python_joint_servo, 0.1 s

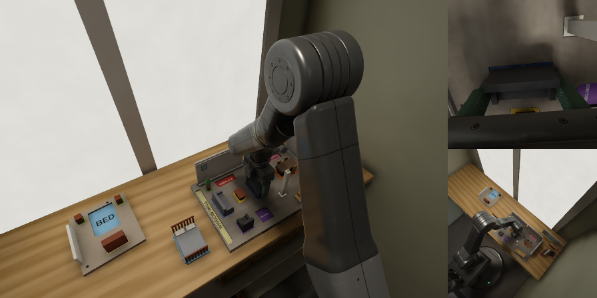R joints 11 45 95 0 41 82, 502 -152 39, -1 0 -100, -100 5 1, 79. Torso joints 445. Base. Camera 123 221 731, 60 -38 -70, -55 -84 -2
arm.servo_j([0.190, 0.778, 1.653, -0.007, 0.717, 1.434])
arm.gripper.move(0.079)
torso.move(0.445)
base.move(0.000, 0.000, 0.000)

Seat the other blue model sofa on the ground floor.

arm.servo_j([0.190, 0.780, 1.651, -0.007, 0.718, 1.442])
arm.gripper.move(0.094)
